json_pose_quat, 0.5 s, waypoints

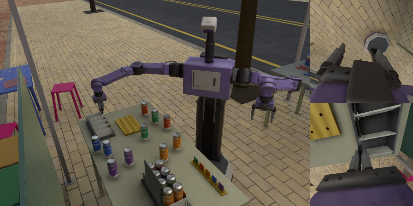R 399 -726 111, 0 0 -100, 77 -64 0, 10. L 351 389 230, 0 0 -100, 0 -100 0, 94. Base. Camera 1693 349 1057, -78 -38 -49, -40 91 -6
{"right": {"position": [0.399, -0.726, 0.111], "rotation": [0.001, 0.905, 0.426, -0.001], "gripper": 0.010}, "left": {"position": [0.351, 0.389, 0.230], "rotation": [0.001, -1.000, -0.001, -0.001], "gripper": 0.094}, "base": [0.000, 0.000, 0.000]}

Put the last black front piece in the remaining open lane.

{"right": {"position": [0.399, -0.726, 0.076], "rotation": [0.002, 0.905, 0.426, 0.003], "gripper": 0.000}, "left": {"position": [0.351, 0.390, 0.230]}}
